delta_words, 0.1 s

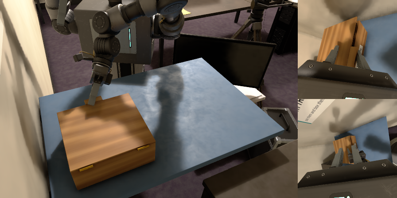R -267 290 695, -18 81 -56, -36 48 80, 26. L -194 533 591, -22 60 -77, -30 71 64, 52. Base. Camera 652, 0 66 75, 100 0 0

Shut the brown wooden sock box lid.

R right 0 L down 3 tipaway 0 close 1 B500500500
